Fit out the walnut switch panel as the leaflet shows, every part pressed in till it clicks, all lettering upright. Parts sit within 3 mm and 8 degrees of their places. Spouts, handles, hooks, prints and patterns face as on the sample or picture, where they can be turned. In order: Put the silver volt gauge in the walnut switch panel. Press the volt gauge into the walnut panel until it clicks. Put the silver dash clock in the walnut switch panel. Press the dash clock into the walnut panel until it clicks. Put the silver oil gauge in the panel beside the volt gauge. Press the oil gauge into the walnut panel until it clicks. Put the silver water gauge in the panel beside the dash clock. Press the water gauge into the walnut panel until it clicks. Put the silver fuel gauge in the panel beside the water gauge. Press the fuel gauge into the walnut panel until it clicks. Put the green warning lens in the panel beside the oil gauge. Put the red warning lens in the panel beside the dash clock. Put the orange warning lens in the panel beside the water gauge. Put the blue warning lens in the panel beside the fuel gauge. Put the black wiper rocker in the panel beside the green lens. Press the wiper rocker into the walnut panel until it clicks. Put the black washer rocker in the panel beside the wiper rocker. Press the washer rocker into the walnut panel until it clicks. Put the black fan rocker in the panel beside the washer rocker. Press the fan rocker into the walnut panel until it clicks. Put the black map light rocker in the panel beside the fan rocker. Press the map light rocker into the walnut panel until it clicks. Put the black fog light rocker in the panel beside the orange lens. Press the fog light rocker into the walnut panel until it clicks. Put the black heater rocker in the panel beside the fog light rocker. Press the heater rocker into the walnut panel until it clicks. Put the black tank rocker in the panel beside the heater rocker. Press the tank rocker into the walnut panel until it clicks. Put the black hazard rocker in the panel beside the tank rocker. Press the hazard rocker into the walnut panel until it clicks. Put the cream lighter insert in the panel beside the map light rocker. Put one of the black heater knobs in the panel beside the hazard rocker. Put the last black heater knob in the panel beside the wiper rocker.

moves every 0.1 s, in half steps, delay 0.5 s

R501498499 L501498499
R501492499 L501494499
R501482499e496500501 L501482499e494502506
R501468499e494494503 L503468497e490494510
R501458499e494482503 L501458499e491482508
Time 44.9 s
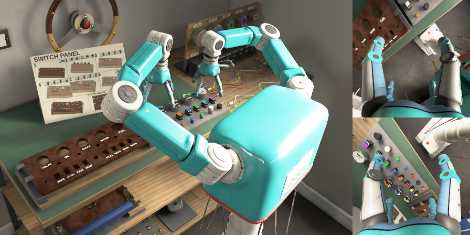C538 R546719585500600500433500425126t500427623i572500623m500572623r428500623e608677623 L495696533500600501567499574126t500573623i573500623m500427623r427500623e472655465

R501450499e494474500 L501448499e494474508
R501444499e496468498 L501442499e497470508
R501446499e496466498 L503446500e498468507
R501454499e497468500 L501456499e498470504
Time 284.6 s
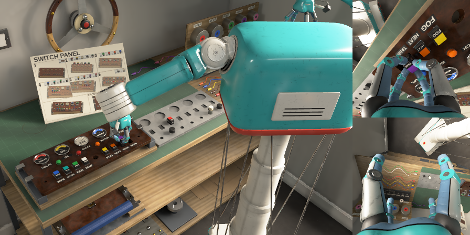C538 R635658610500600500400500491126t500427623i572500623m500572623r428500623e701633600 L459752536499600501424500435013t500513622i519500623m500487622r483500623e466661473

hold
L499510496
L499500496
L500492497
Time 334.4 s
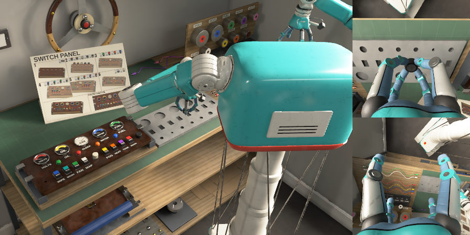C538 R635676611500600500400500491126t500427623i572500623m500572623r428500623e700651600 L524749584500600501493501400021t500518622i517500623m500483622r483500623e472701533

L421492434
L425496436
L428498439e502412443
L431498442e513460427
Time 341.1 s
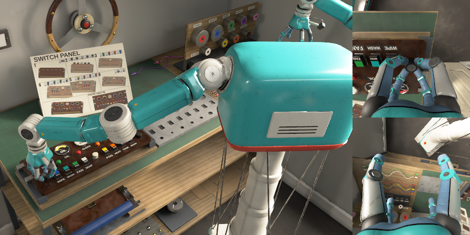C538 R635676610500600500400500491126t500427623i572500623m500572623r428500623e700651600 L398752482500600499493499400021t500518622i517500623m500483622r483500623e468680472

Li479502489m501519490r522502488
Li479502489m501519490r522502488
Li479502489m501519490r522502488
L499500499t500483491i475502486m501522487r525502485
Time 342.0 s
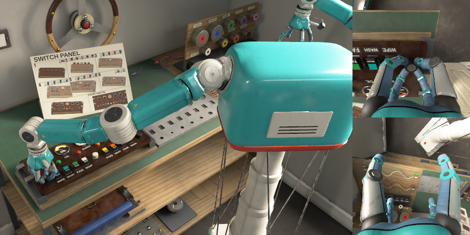C538 R635676610500600500400500491126t500427623i572500623m500572623r428500623e700651600 L399754482500600499493499400021t500517622i517500623m500483622r483500623e468682473

L499532499t500479488m500531479
hold
hold
L499518499
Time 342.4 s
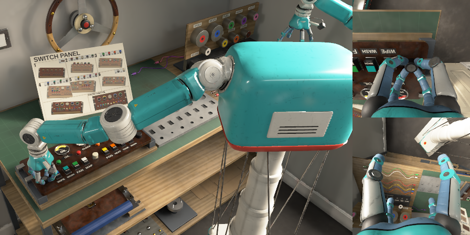C538 R635676610499600500400499491126t500427623i572500623m500572623r428500623e700651600 L399756482500600499493499400020t500517622i517500623m500484622r484500623e467683474

L499506499
L499504499
hold
hold
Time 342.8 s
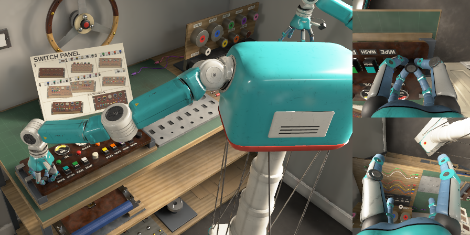C538 R636676610499600500400499491126t500427623i572500623m500572623r428500623e700651600 L399757482500600499493499400020t500517622i517500623m500484621r484500622e467683476

hold
L499498499
L499494499
L499494499
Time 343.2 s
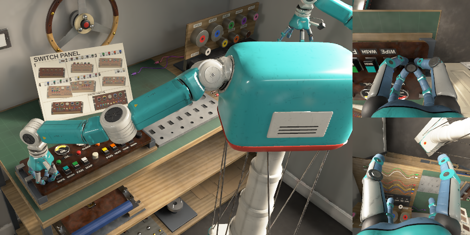C538 R635676610499600500400500491126t500427623i572500623m500572623r428500623e700651600 L399757482501600499493499400020t500517622i517500623m500484622r484500622e467683474

hold
hold
L499496499t500489494i481500490m500517491r518500490
L499498499t500501500i499500500m500501500r501500500
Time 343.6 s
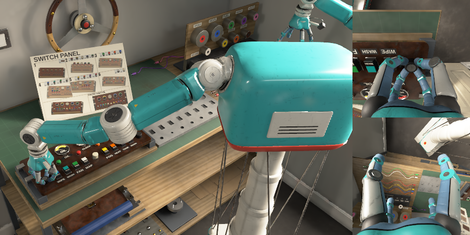C538 R635676610500600500400500491126t500427623i572500623m500572623r428500623e700651600 L399756482501600499493499400020t500517622i517500623m500484622r484500622e467683474

Lt500501500i501500500m500499500r499500500
L499494499t500502500i502500500m500498500r498500500
L499476499t500503499i503500499m500497499r497500499
L500452500t500508500i509500499m500492500r491500500
L499428501t500516501i517500499m500483500r483500500
L496414507t500523501i523500500m500477501r477500501
L487410515t500524500i524500500m500475500r475500500
L482412522t500516500i517500500m500482500
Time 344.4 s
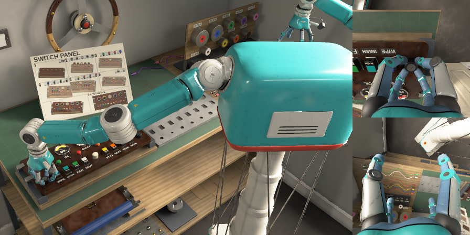C538 R635676610500600500400500491126t500427623i572500623m500572623r428500623e700651600 L399756482500600499493499400025t500519622i520500624m500481623r481500623e468683474

L482422522
L484438518
L490464510r498500500
L497488503
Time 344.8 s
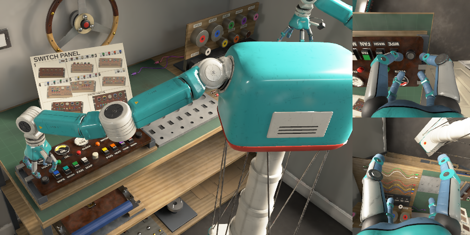C538 R635676610500600500400500491126t500427623i572500623m500572623r428500623e700651600 L398742482500600499493499400056t500535623i534500623m500467623r467500623e468675469

hold
hold
hold
hold
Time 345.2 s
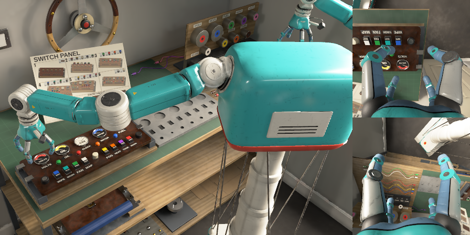C538 R635676610500600500400500491126t500427623i572500623m500572623r428500623e700651600 L394725487500600499493499400088t500551623i551500623m500449623r450500623e464667472

hold
hold
hold
hold
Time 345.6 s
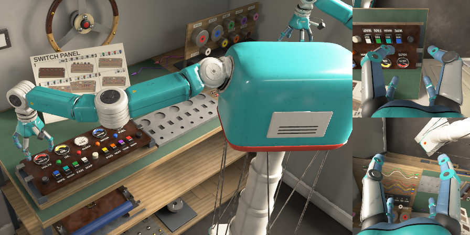C538 R635676610500600500400500491126t500427623i572500623m500572623r428500623e700651600 L394724487500600499493499400089t500551623i551500623m500449623r449500623e464666472

hold
hold
hold
hold
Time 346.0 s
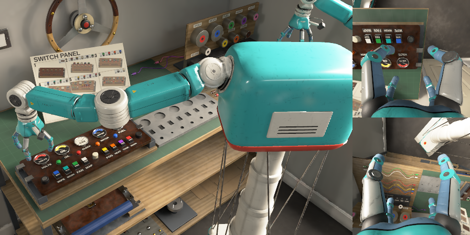C538 R635676610500600500400500491126t500427623i572500623m500572623r428500623e700651600 L394724487500600499493499400089t500551623i551500623m500449623r449500623e464666472

done
